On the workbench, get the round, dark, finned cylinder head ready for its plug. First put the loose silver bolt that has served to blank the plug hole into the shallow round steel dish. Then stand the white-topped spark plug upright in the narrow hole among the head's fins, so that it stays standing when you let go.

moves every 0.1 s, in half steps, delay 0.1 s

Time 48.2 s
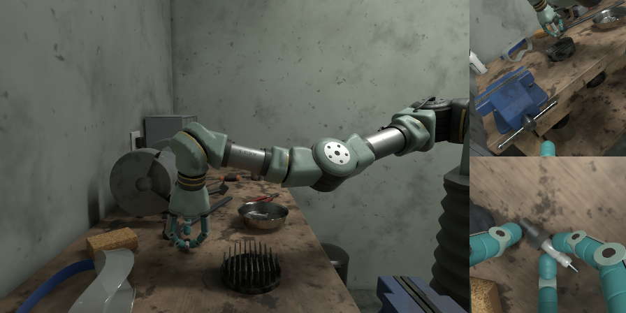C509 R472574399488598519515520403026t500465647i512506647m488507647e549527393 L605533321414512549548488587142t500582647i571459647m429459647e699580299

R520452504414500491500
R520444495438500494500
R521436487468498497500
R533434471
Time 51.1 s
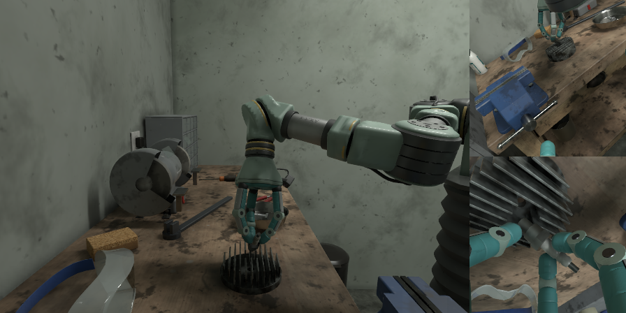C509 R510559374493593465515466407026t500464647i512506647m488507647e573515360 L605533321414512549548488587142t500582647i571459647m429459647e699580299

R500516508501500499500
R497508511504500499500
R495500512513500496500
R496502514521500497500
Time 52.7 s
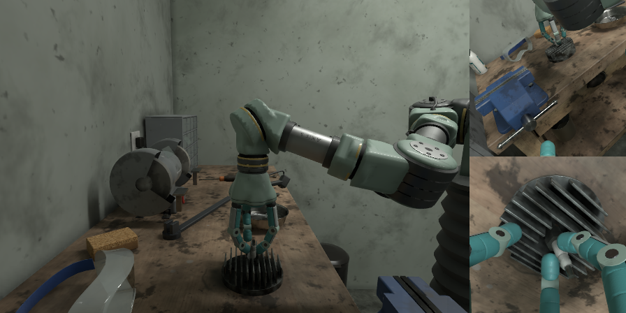C509 R508565378499600499513499401029t500464647i515511649m490509646e574524361 L605533321414512549548488587142t500582647i571459647m429459647e699580299

Ri495493496m497495501
R500498503i492489494m496495501
R497498503i497495498m499498501
Ri500500501m500501500
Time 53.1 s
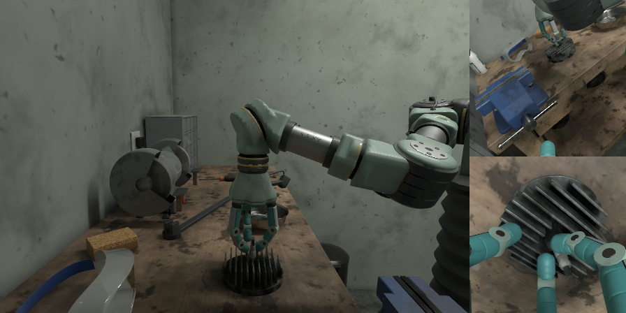C509 R508565378499600499513499401025t500464647i511506646m488505647e574524361 L605533321414512549548488587142t500582647i571459647m429459647e699580299

Ri502504502m501502500
hold
Ri502502501
Ri503503501
Rt500508500i509506501m493505500
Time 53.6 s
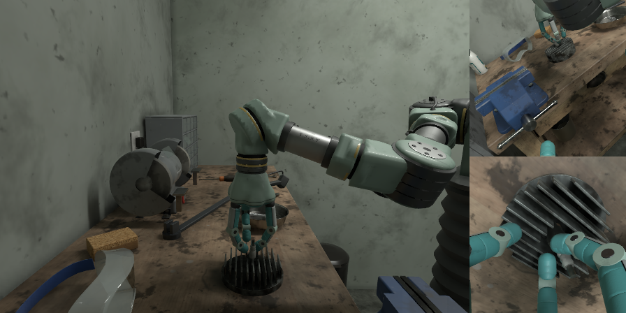C509 R507565378499600499513499401025t500465647i511506646m488506647e573524361 L605533321414512549548488587142t500582647i571459647m429459647e699580299

Rt500512500i508505500
Rt500512500m493504500
Rt500500499i498499498m501499498
R503496497504500499500t500503500i501501500m498501500
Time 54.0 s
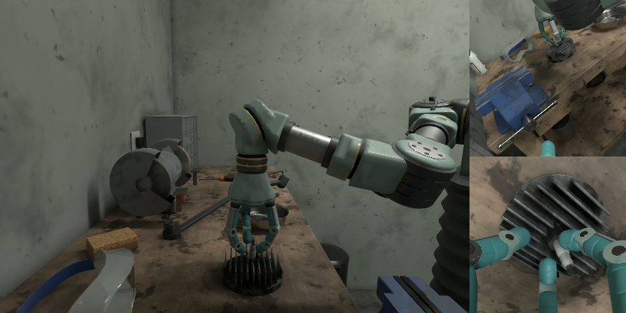C509 R507565378499600499513499401029t500473647i518510647m483510647e573524361 L605533321414512549548488587142t500582647i571459647m429459647e699580299

R506494489513500499500m499501500
R507492481520500501500
R510494475524500500500
R508494479521500500500
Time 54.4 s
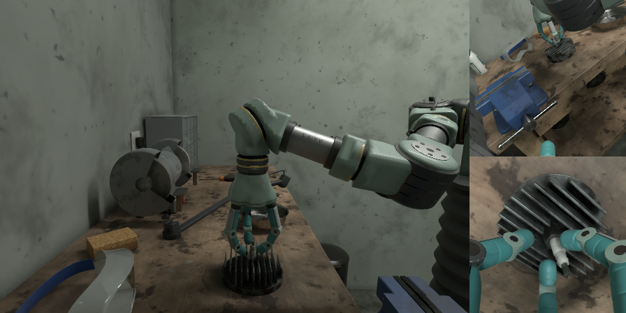C509 R508565377500600505513505401028t500477647i519511646m481511646e575524361 L605533321414512549548488587142t500582647i571459647m429459647e699580299

R505496488
hold
hold
hold
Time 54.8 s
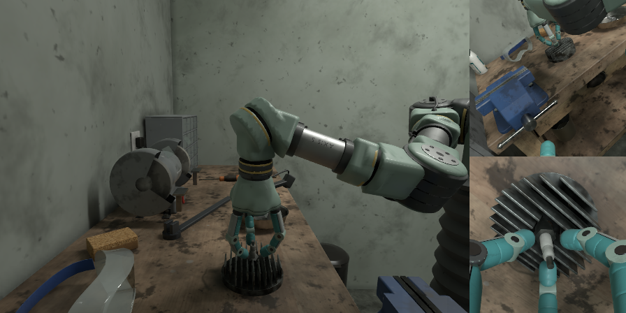C509 R509564374500599515513514402028t500478647i519511646m481511646e576525360 L605533321414512549548488587142t500582647i571459647m429459647e699580299

hold
R503496503501500501500t500503500i498498500m502498500
Rt500505500i496498500m504498500
Rt500505500
R501498501t500505500i496498500m504498500
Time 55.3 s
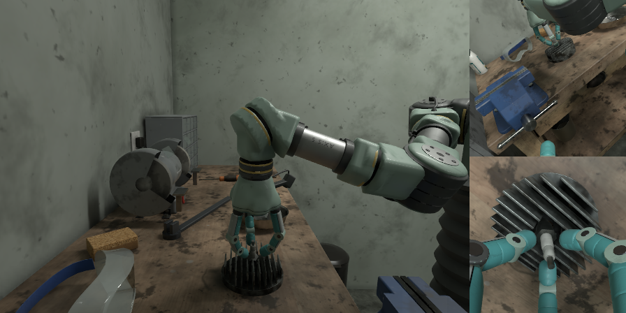C509 R509564374500599515513515402024t500480647i518510646m482510646e576525359 L605533321414512549548488587142t500582647i571459647m429459647e699580299

Rt500505500i496498500m504498500
R500498503499500501500t500505500i496498500m504497500
R501494507492500500500t500505500i496497500m504497500
R501492513483500499500t500505500i496497500m504497500
